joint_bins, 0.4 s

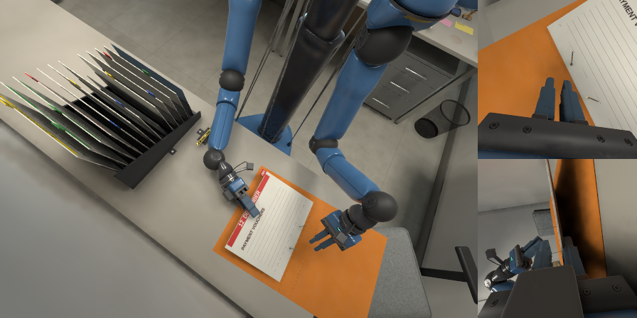R joints -34 24 66 77 -49 5, 520 282 40, 13 98 -17, 5 -18 -98, 22. L joints 47 12 120 25 -107 123, 456 487 82, 54 -1 -84, -33 -92 -20, 13. Torso joints 607. Base. Camera 681 260 760, -34 -19 -92, -69 71 11

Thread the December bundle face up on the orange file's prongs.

127 127 146 73 117 162 61 126 128 129 130 127 129 36 128 128 128 128
